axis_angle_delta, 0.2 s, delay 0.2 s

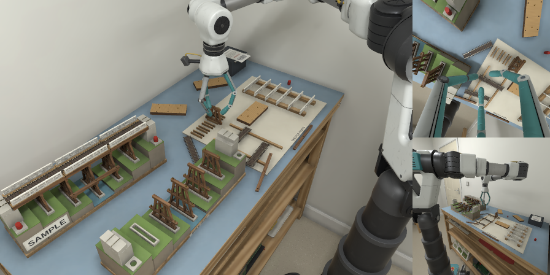R 396 -395 164, 0 0 -100, -67 -74 0, 36, tips 0 -15 199, 25 15 199, -25 14 199. Base. Camera 500 480 817, -7 -75 -66, -100 9 0

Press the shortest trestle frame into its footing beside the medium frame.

position: -1.6 -10.5 -3.3; rotation: -0.33 -0.73 -0.60 0.4; gripper: 3.6; thumb: 0.0 0.0 0.0; index: 0.0 0.0 -0.1; middle: 0.0 0.0 -0.1
base: 0.0 0.0 0.0
